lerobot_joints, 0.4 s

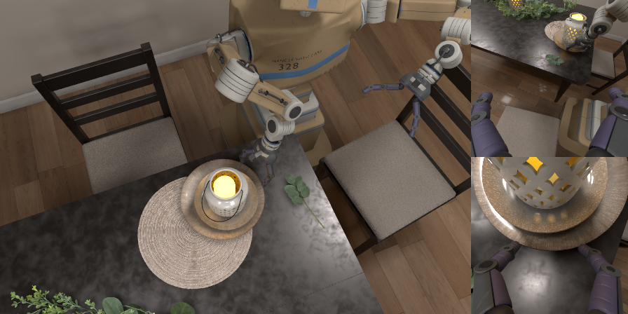R joints 136 12 -136 121 -67 12 -16, 386 -297 27, 16 -40 -90, -94 -35 0, 97, tips 0 -57 146, 0 56 146. L joints 118 52 -81 112 -53 26 -162, 430 116 237, 23 -76 -61, -92 -37 11, 126, tips 0 97 130, 0 -96 132. Torso joints 310. Camera 845 -533 1294, -38 14 -91, 35 94 0
{"right_j1.pos": 136.5, "right_j2.pos": 11.7, "right_j3.pos": -135.6, "right_j4.pos": 121.5, "right_j5.pos": -66.8, "right_j6.pos": 11.7, "right_j7.pos": -16.1, "right_grip.pos": 77, "right_thumb_x.pos": 0.0, "right_thumb_y.pos": -57.0, "right_thumb_z.pos": 146.0, "right_index_x.pos": 0.0, "right_index_y.pos": 56.4, "right_index_z.pos": 145.9, "left_j1.pos": 118.5, "left_j2.pos": 51.5, "left_j3.pos": -80.8, "left_j4.pos": 111.9, "left_j5.pos": -53.0, "left_j6.pos": 25.6, "left_j7.pos": -162.2, "left_grip.pos": 100, "left_thumb_x.pos": 0.0, "left_thumb_y.pos": 96.7, "left_thumb_z.pos": 130.4, "left_index_x.pos": 0.0, "left_index_y.pos": -96.5, "left_index_z.pos": 132.4, "t1.pos": 310.3}

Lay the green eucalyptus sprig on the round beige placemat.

{"right_j1.pos": 135.2, "right_j2.pos": 25.1, "right_j3.pos": -139.6, "right_j4.pos": 115.6, "right_j5.pos": -70.2, "right_j6.pos": 6.8, "right_j7.pos": -33.1, "right_grip.pos": 65, "right_thumb_x.pos": 0.0, "right_thumb_y.pos": -54.2, "right_thumb_z.pos": 146.9, "right_index_x.pos": 0.0, "right_index_y.pos": 53.2, "right_index_z.pos": 147.0, "left_j1.pos": 118.6, "left_j2.pos": 51.5, "left_j3.pos": -80.8, "left_j4.pos": 111.8, "left_j5.pos": -53.1, "left_j6.pos": 25.7, "left_j7.pos": -162.2, "left_grip.pos": 100, "left_thumb_x.pos": 0.0, "left_thumb_y.pos": 96.6, "left_thumb_z.pos": 130.4, "left_index_x.pos": 0.0, "left_index_y.pos": -96.8, "left_index_z.pos": 132.2, "t1.pos": 310.0}
